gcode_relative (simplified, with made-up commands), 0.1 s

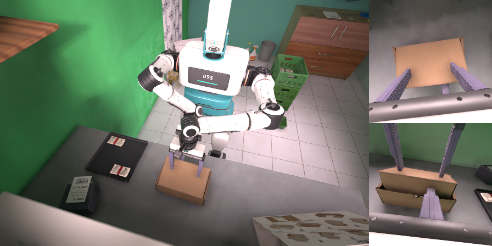R 480 -20 90, 91 2 -42, 2 -100 1, 0. L 537 17 126, 14 0 -99, 1 -100 0, 109. Base. Camera 906 124 878, -63 -20 -75, -32 95 2

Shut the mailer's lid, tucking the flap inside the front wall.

T1 G91 G1 X-8.6 Y-10.8 Z4.0 A-1.6 B1.7 C2.2 S0.0
T2 G91 G1 X-1.7 Y-0.2 Z-5.1 A0.0 B0.0 C0.0 S109.5
